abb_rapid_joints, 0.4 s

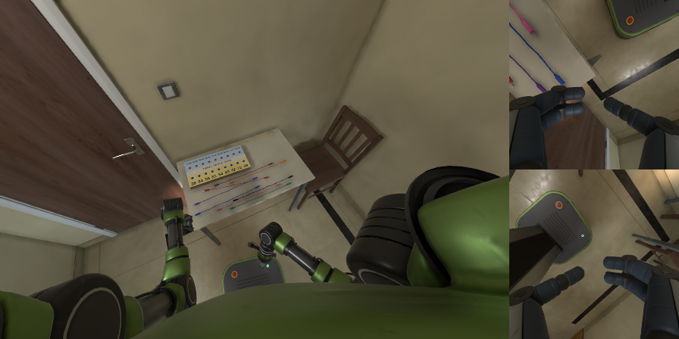R joints -37 -28 105 29 -91 64, 193 -90 112, 12 -7 -99, 86 -49 14, 24, tips 0 -21 129, 12 20 131, -12 20 131. L joints 9 -3 85 -20 -107 -40, 395 294 112, 12 -7 -99, -86 49 -14, 24, tips 0 21 129, 12 -20 131, -12 -20 131. Torso joints 821. Base. Camera 97 -13 1054, 52 -12 -84, -22 -98 0
T_ROB_R: MoveAbsJ [-36.7,-27.9,105.4,29.2,-91.1,63.5], vmax, fine, tool0;
T_ROB_R: g_MoveTo 24.0;
T_ROB_R: Set_thumb [0.0,-21.2,129.3];
T_ROB_R: Set_index [11.5,20.0,130.7];
T_ROB_R: Set_middle [-11.5,20.0,130.7];
T_ROB_L: MoveAbsJ [8.7,-2.8,85.0,-20.2,-107.2,-40.4], vmax, fine, tool0;
T_ROB_L: g_MoveTo 23.8;
T_ROB_L: Set_thumb [0.0,21.0,129.4];
T_ROB_L: Set_index [11.5,-19.9,130.6];
T_ROB_L: Set_middle [-11.5,-19.9,130.6];
Set_torso [821.5];
Set_base [0.0,0.0,0.0];

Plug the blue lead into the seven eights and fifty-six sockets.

T_ROB_R: MoveAbsJ [-36.6,-27.8,105.3,29.2,-91.2,63.5], vmax, fine, tool0;
T_ROB_R: g_MoveTo 24.1;
T_ROB_R: Set_thumb [0.0,-21.4,129.4];
T_ROB_R: Set_index [11.5,19.7,130.9];
T_ROB_R: Set_middle [-11.5,19.7,130.9];
T_ROB_L: MoveAbsJ [8.8,-2.7,84.8,-20.2,-107.1,-40.4], vmax, fine, tool0;
T_ROB_L: Set_thumb [0.0,21.4,129.5];
T_ROB_L: Set_index [11.5,-19.7,130.8];
T_ROB_L: Set_middle [-11.5,-19.7,130.8];
Set_base [70.4,-70.5,8.5];
